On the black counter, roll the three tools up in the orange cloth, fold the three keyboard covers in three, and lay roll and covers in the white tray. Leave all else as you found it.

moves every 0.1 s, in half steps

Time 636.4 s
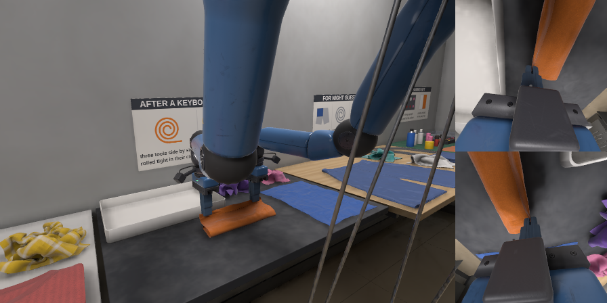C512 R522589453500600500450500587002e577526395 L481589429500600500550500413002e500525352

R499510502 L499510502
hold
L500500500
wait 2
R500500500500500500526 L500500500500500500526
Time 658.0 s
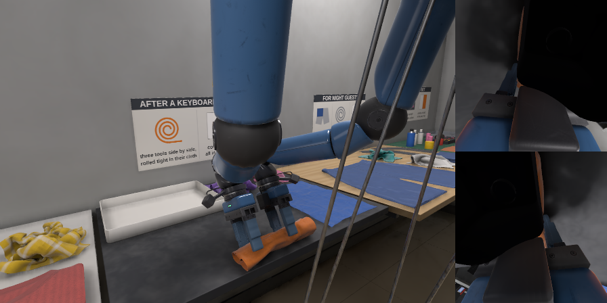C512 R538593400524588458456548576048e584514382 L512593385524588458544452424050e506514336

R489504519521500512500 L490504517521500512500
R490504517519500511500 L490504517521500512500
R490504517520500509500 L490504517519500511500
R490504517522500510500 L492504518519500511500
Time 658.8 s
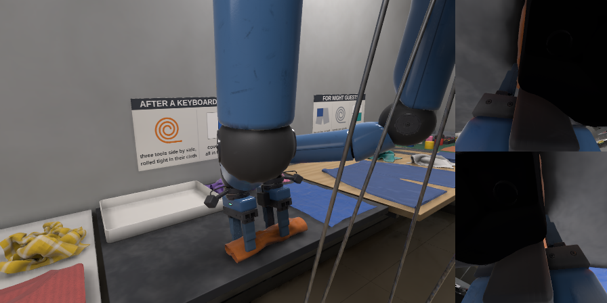C512 R533595408508599487450515585048e594516374 L508595393507599487550485414050e508516324

R491504516519502511500 L491504516519502511500
R491504516517500510500 L492504514516500509500
R494504510513500505500 L495504509513500505500
R497502505508500502500 L497502505507500504500
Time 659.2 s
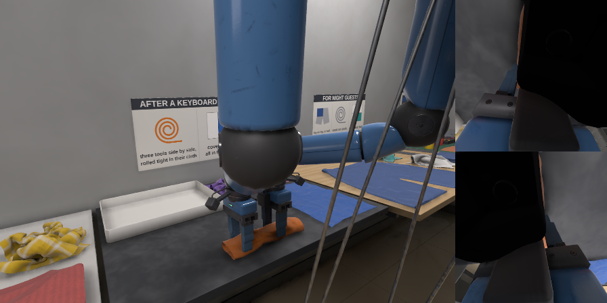C512 R531596411501600499450501586048e597516372 L506596396500600499549499413050e508516320

R498500503503500502500 L499500502
hold
hold
R500500500
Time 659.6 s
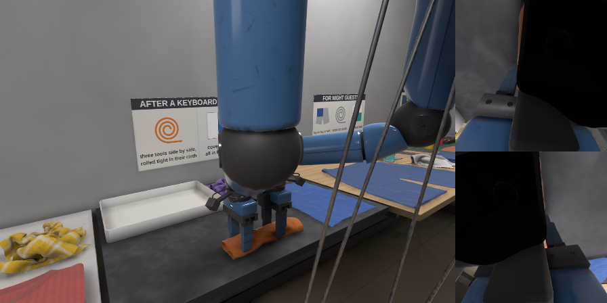C512 R531596411500600500449500586048e597516372 L506596396500600500550500413050e508516320

hold
R500498500 L500498500
Re504512498 Le500512496
Re505524496 Le501524491
Re506530497 Le501530491
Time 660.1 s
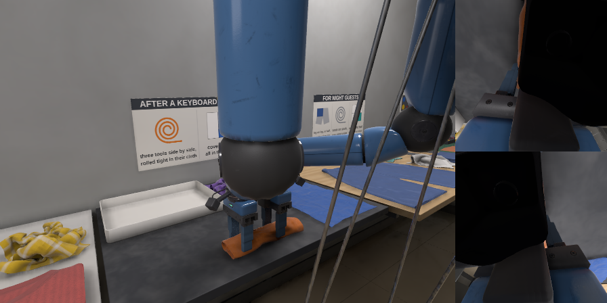C512 R531596411500600500449500586048e598519371 L506596397500600500550500413050e508519319

Re506532497 Le501532491
Re506536497 Le501536491
Re505538496 Le500538493
Re504536498 Le501536494
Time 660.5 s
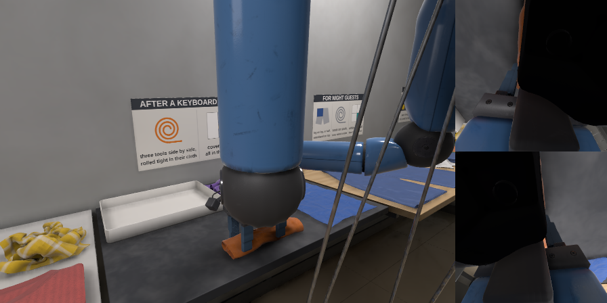C512 R531596411500600500449500586048e599526371 L506596396500600500550500413050e508526317

R500500500e503532499 Le500532496
Re501528498 L500500500e500528496
Re500520500 Le499520497
L500502500500500500500
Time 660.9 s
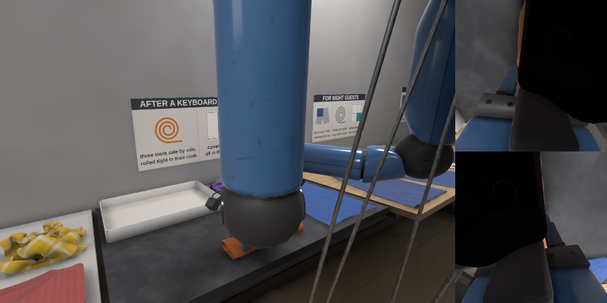C512 R531596411500600500449500586048e600533370 L506596396500600500550500413050e508533317

hold
hold
hold
R494500499 L496498500
R487500499500502500500 L488498497
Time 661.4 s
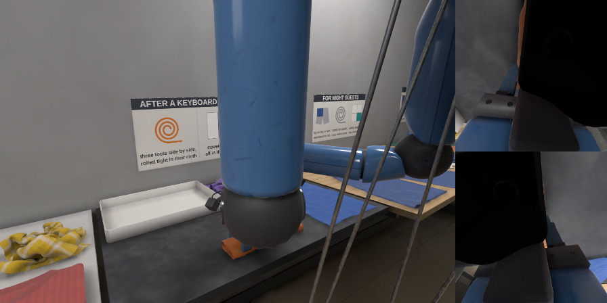C512 R531596411500600500450500586048e600533371 L505596396500600500550500413050e508533317

R475498495 L476498493501500498500
R467498490 L468498488
R458498485 L461498484
R453498482 L455500481
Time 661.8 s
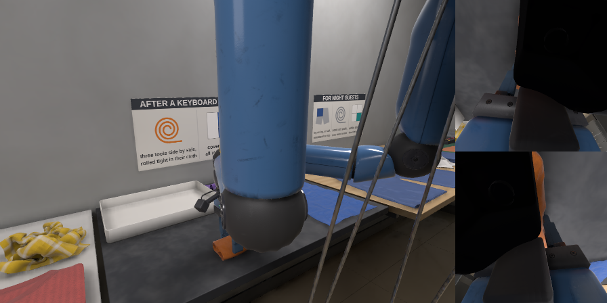C512 R525596409500600500450500587048e595532373 L500596395500600500550500413051e508533315

R451500481 L454500480
R452500479 L453500477
R454498480 L453500477
R454498480 L455500478
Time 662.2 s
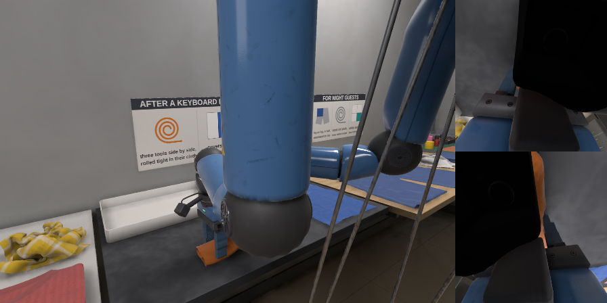C512 R513596404500600500450500587048e587531375 L488596390501600500550500413051e509533313

R452500479 L453500477
R452500479 L453500477
R452498479 L452500479
R452498479 L452500479
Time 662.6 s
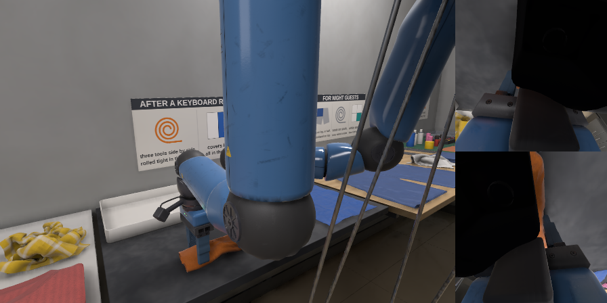C512 R504596400500600500450500587048e578529376 L479596385501600500550500413051e510532312

R452498479 L455500478
R452498479 L455500478
R452498479 L452500479
R452498479 L452500479
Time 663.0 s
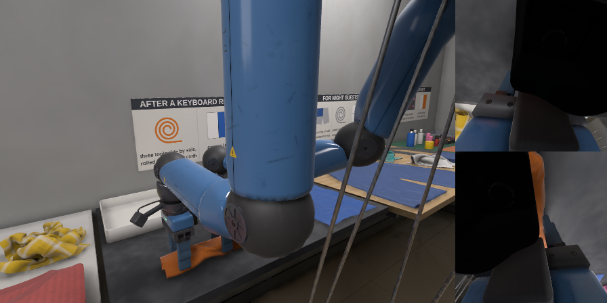C512 R492596395501600500450500587048e569526377 L467596380501600501550500413051e510533313

R452500479 L453500477
R454500480 L453500477
R454498480 L455500478
R454498480 L455500478
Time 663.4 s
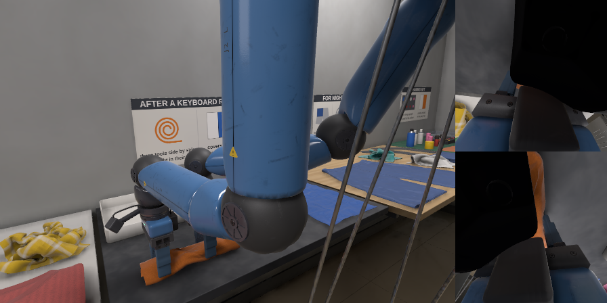C512 R482596390501600500450500587048e558521377 L456596375501600501550500413051e509533315

R456498484 L457500482
R460498489 L463500488
R470500496 L471500495
R477500503 L478502501
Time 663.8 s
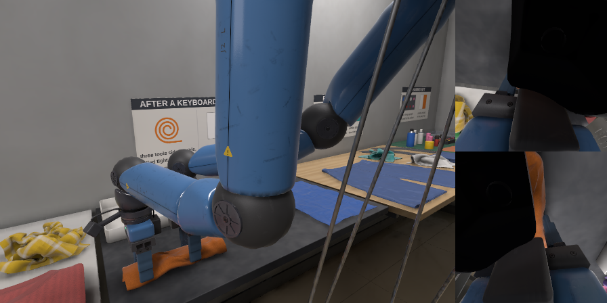C512 R473596388501600500450500587048e549515377 L448596373501600501550500413051e506532318

R484500507 L487502506
R491502508 L492502509
R493502508 L496502507
L498500503
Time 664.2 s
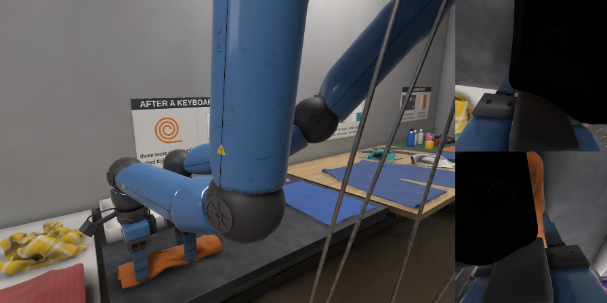C512 R471596389500600500450500587048e545513378 L446597374500600500550500413051e504532320

L499500502
R499502502
hold
hold
R500502500500502500526 L500500500500500500524
